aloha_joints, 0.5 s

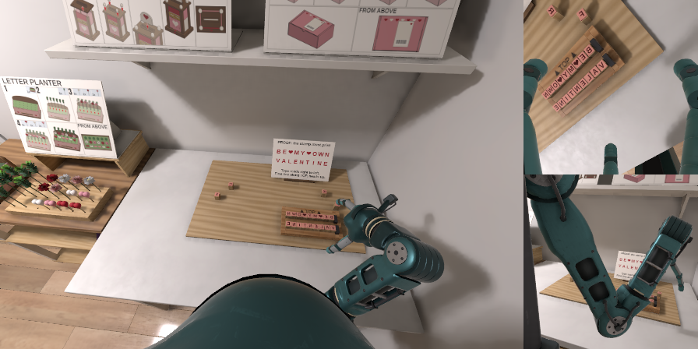R joints 57 18 135 56 -108 145, 380 -228 175, 34 -3 -94, -90 -29 -31, 148, tips 0 -84 152, 73 42 153, -73 42 152. Torso joints 613. Base. Camera 107 7 724, 64 6 -76, 9 -100 0
[0.987, 0.311, 2.356, 0.980, -1.889, 2.534, 1.00, 0.000, -0.084, 0.152, 0.073, 0.042, 0.153, -0.073, 0.042, 0.152, 0.613, 0.000, 0.000, 0.000]

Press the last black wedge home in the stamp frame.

done
